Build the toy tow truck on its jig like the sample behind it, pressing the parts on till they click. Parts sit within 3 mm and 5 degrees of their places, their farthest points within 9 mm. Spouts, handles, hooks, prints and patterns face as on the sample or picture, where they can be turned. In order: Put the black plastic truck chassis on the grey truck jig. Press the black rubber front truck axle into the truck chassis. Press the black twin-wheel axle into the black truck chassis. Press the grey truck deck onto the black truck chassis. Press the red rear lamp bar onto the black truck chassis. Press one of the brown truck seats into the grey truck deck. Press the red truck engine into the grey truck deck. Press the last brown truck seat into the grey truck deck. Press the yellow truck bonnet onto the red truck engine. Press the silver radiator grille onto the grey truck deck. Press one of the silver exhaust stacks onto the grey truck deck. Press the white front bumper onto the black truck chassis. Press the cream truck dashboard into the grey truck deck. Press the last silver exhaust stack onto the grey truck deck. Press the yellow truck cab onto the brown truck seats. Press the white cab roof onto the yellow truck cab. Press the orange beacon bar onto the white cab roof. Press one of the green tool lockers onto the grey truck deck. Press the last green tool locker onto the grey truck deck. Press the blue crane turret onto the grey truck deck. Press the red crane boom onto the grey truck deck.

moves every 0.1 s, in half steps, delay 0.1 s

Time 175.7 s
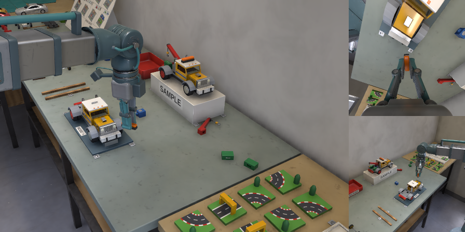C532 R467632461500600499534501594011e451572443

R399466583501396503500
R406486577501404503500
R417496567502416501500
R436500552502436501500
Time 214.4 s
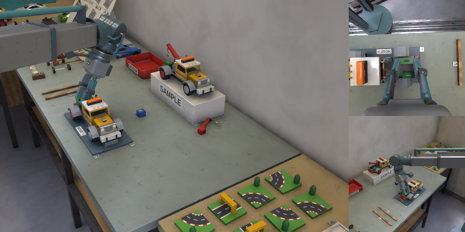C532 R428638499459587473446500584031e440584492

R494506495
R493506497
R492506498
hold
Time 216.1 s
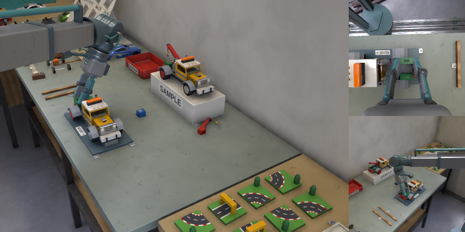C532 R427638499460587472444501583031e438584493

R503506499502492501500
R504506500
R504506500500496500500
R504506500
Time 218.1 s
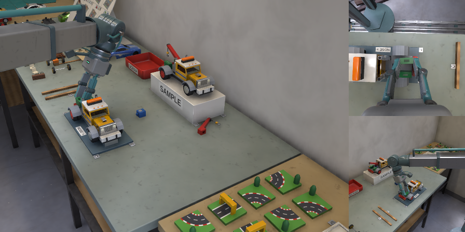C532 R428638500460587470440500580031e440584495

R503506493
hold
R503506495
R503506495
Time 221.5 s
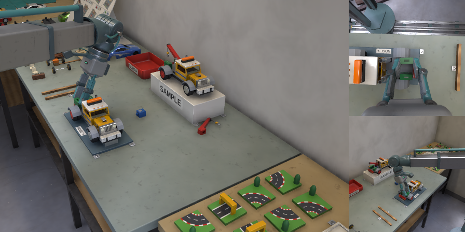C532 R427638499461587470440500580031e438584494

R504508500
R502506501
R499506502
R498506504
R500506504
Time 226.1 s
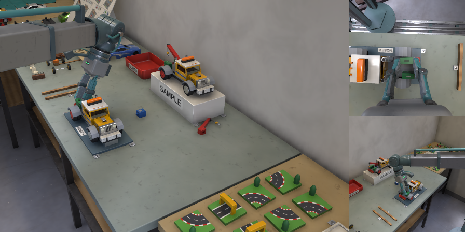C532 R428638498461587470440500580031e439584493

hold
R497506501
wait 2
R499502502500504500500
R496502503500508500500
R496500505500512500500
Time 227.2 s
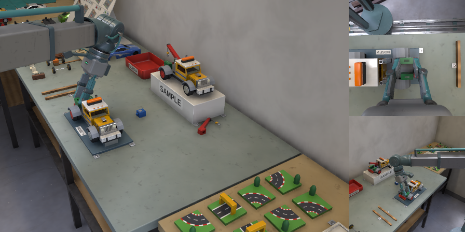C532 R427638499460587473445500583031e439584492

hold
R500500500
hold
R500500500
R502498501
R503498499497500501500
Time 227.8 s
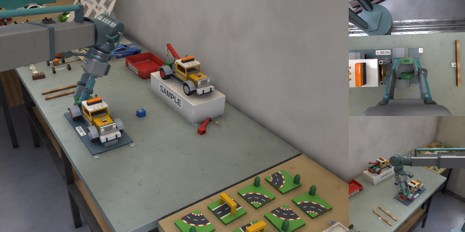C532 R427638499459587474446500584031e439584492

hold
R500504500
R500508500
R500510500
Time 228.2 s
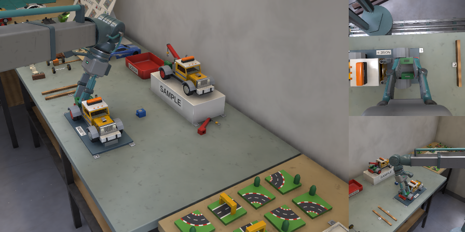C532 R427638499459587472446501584031e440584493

R500512500
R500512500
R500500500
hold
hold
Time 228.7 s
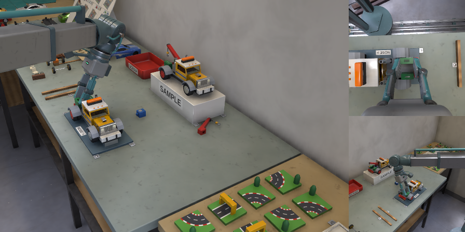C532 R427638499458587472446500584031e440585493

hold
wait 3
R502500501
R503500499500498500500
R504498502
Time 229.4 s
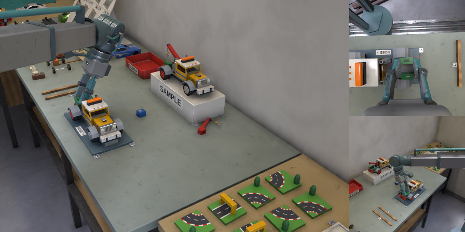C532 R427638499459587472446501584031e439584493

hold
hold
R498500499
hold
R497500496
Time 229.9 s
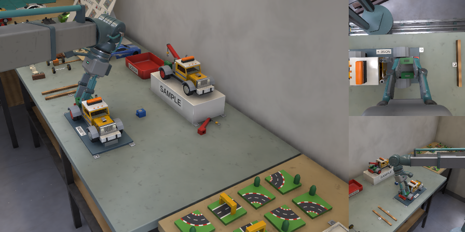C532 R428638499459587472445501583031e440584493

R499500497
R502500496
R504500500
hold
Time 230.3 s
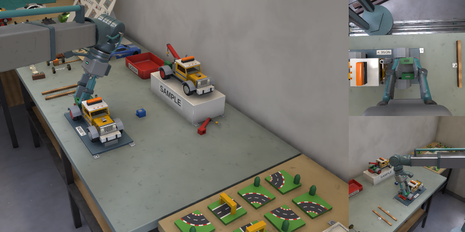C532 R427638499459587472445501583031e440584493

R503500504
R503500504
hold
hold
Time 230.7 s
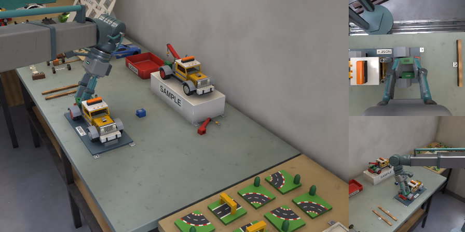C532 R428638499459587472445501583031e440584493

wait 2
R500502500
R500506500
R500508500
R500508500
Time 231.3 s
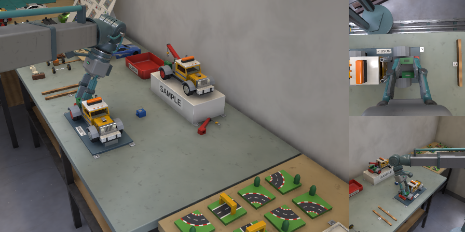C532 R428638499459587472445501583031e440584493

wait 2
R500506500501500498500
hold
R498506499
hold
R497506501
R499506502
hold
R501506503
hold
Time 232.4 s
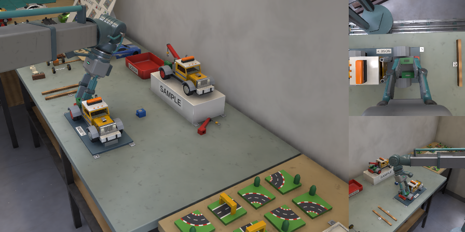C532 R428638499459587472445501583031e440584493

R502506501
R503506499
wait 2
R501508498
R500506496
R499506497
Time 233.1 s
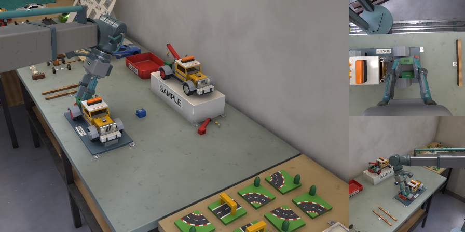C532 R428638499459587472445500583031e441584493

hold
R496506498
R496506500
hold
R495506502
R496506505
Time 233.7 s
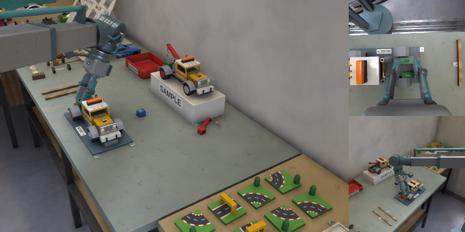C532 R428638499459587472445500583031e440584493

hold
R499506506
R502506505
hold
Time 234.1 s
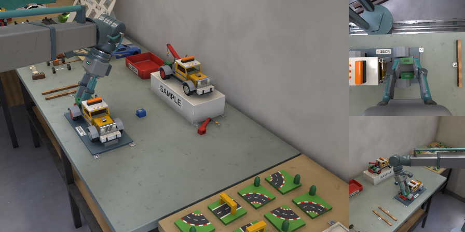C532 R428638499459587472445501583031e440584493

R505506504
R507506503
R508506502
R508506497
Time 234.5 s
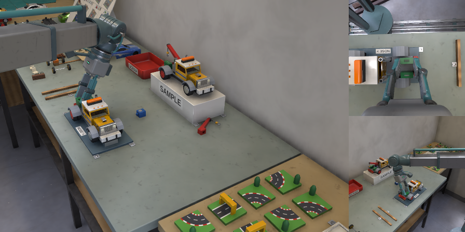C532 R428638500459587472445501583031e440585494

hold
R506506496
R503506495
R502506492
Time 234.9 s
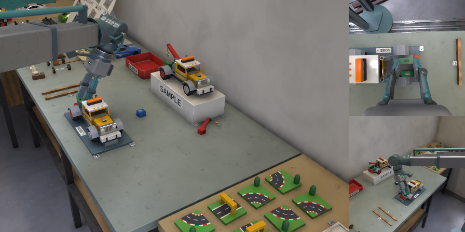C532 R429638500459587472445500584031e441584493

R499506493
R496506494
R495506496
R494506495
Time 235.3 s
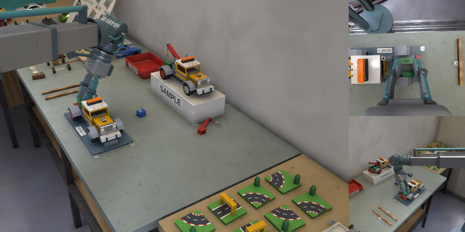C532 R429638499459587473445500584031e441584492

R493506497
R492506498
R492506498
R493506501
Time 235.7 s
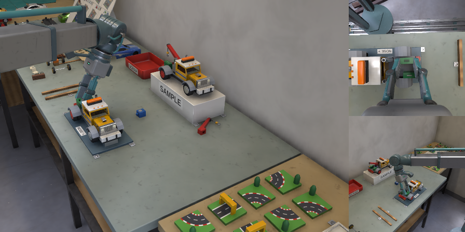C532 R429638498459587473445500583031e440584492

R493506501
R494506504
hold
R496506505
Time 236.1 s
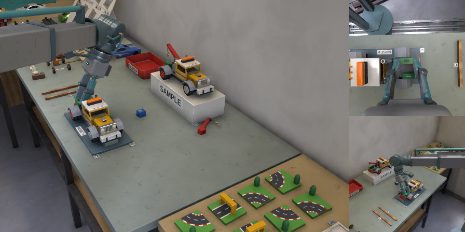C532 R428638498459587472445501583031e440584492

hold
R497506505
R499506506
R499506506
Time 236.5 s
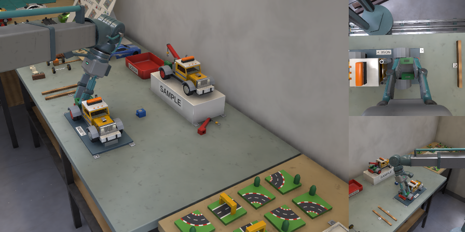C532 R427638499459587472445501583031e439584493

R501506507
R501506507
R503506508
R504508506
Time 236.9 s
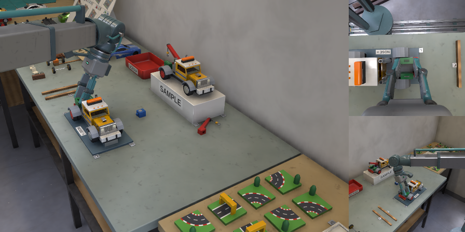C532 R427638499459587472445501583031e440584494

R505506504
R505506503
R507506503
R507506503
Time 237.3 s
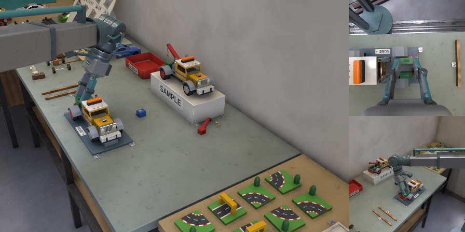C532 R428638500459587472445501583031e440585494

R508508502
R507506499
hold
R505506498
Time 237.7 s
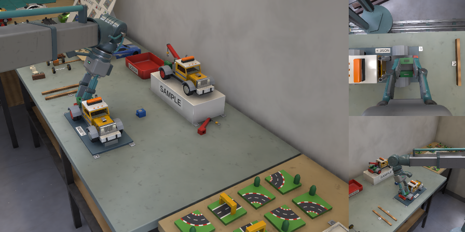C532 R428638500458587472445500583031e441585494

R506506496
R504506495
R503506495
hold
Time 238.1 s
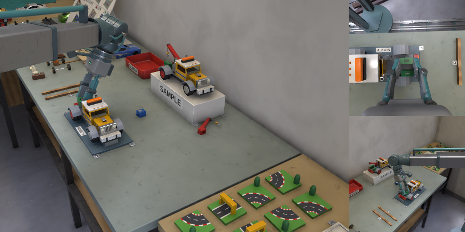C532 R429638500459587472445500584031e442584494

R500506496
R501506494
R499506493
hold
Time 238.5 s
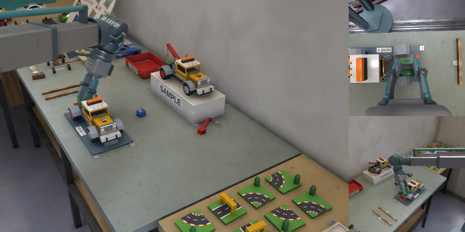C532 R429638499459587473445500584031e441584493

R498506495
R495506496
R496506494
hold
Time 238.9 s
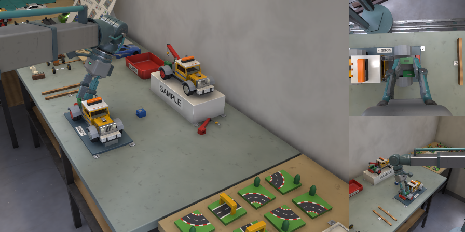C532 R429638499459587473445500584031e441584492

R495506496
R495506497
hold
R495506497
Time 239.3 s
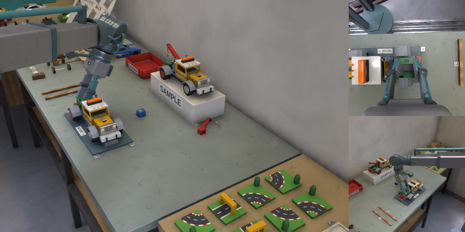C532 R429638498459587473445500583031e441584492

R494506499
R492506498
hold
R493506501
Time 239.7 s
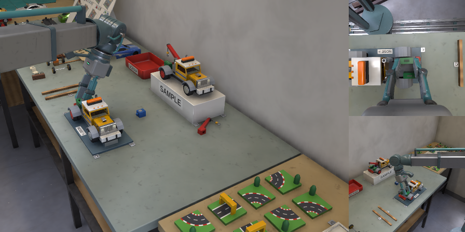C532 R428638498459587473445500583031e440584492

hold
R495506502
R495506502
R494506504
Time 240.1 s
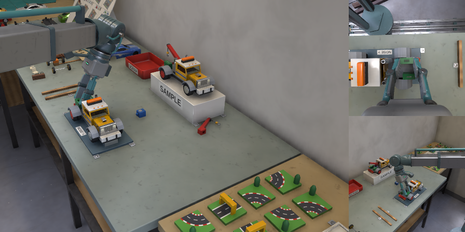C532 R428638498459587472445501583031e440584492

R496506505
hold
R498506504
R497506505
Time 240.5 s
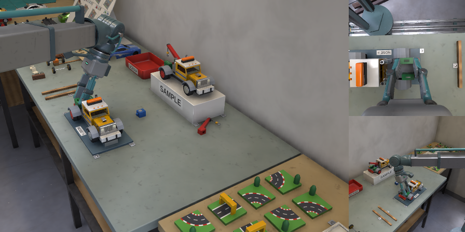C532 R427638498459587472445501583031e439584492

R498506508
hold
hold
R502508505
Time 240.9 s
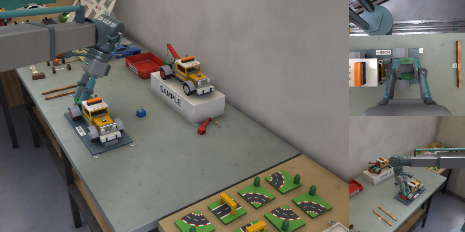C532 R427638499459587472445501583031e439584493

R501506507
hold
R504508506
R504506506
hold
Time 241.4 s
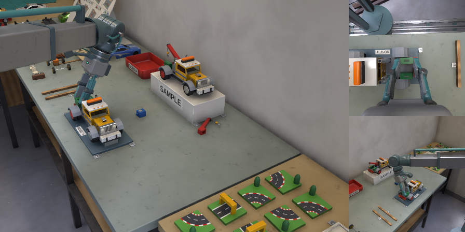C532 R427638500459587472445501583031e439584494

R505506504
R505506503
R507506503
hold
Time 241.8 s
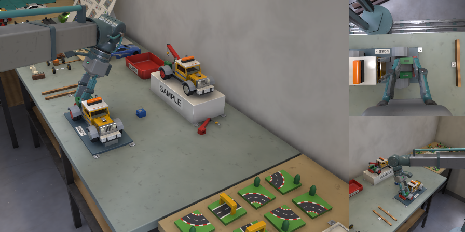C532 R428638500459587472445501583031e440585494

hold
R506506501
R507506499
hold
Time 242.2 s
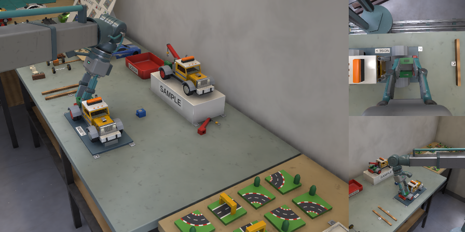C532 R428638500459587472445500583031e441585494

R505506498
R505506498
hold
R504506495
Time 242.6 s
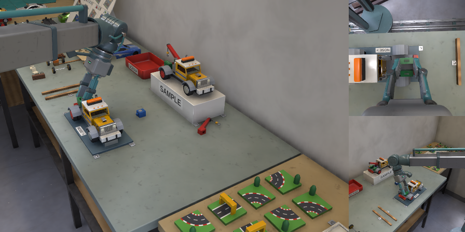C532 R429638500459587472445500584031e441585494

hold
hold
R503508495
hold
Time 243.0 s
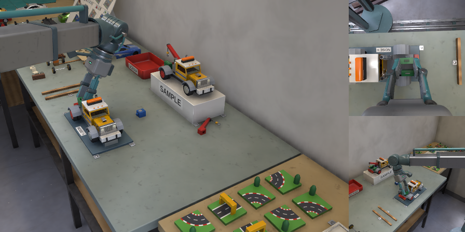C532 R429638500459587473445500584031e442584494

R501506494
hold
R501506494
R499506493
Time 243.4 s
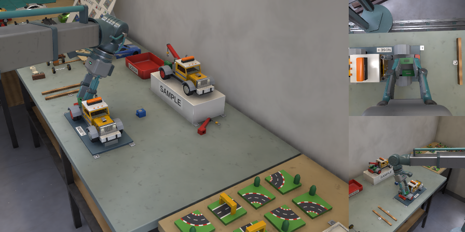C532 R430638499459587473445500584031e442584493

hold
R495506496
R495506496
hold
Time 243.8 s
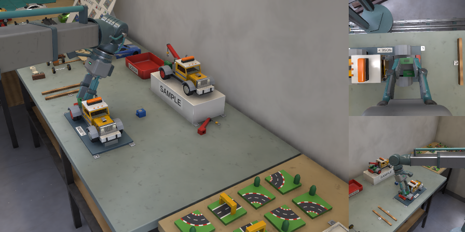C532 R430638499459587473445500584031e442584492

R495506496
R495506496
hold
R495506497
